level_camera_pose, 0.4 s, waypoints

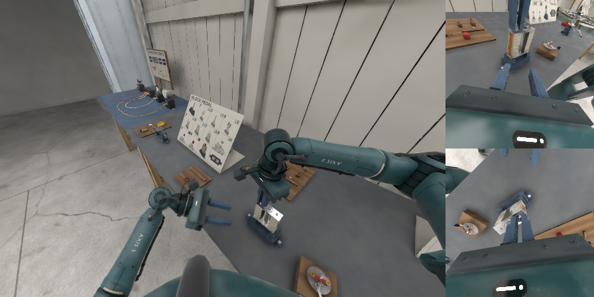R 123 404 268, 0 100 -1, -40 1 92, 9. L 14 452 249, 94 34 -4, -5 3 -100, 40. Base. Camera 546, 0 60 80, 100 0 0
R531601317500600499460501592009 L504613312594534496495503400040 B500500500

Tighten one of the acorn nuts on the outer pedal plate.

R531601317500600499543501590000 L503613312
